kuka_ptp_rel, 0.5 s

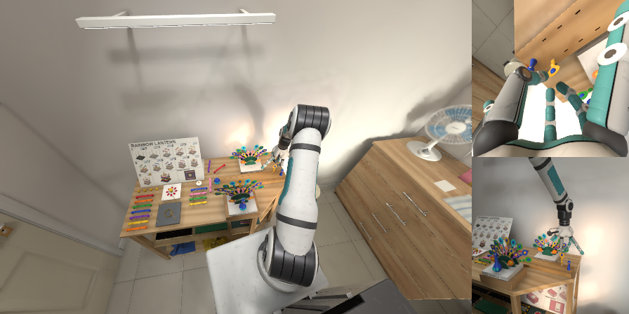R joints 32 49 89 2 40 -23, 573 -316 135, 4 0 -100, 98 -17 4, 22, tips 0 -19 146, 113 -37 129, 11 15 147, -11 16 147, -112 -36 130. Torso joints 773. Base. Camera 18 159 938, 63 -22 -74, -32 -95 0

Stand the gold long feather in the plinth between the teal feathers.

PTP_REL {A1 -0.92, A2 2.93, A3 0.24, A4 -0.63, A5 -3.74, A6 2.35}
GRIP(22.4)
